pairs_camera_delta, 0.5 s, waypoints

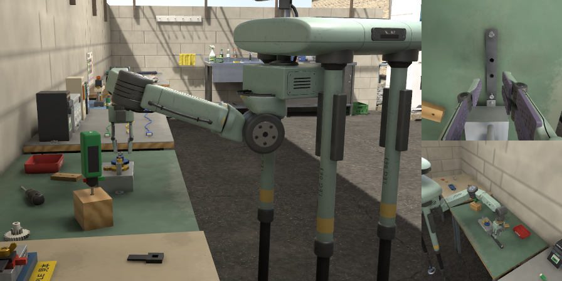R -306 24 1665, 0 98 20, 99 -2 13, 36. Base. Camera 444, 0 -98 -21

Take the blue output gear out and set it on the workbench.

position x=+19 y=-24 z=-160 rotation rx=-0.1 ry=+0.0 rz=-0.2 grip=+3 | base forward=+0 left=+0 turn_left=+0.0
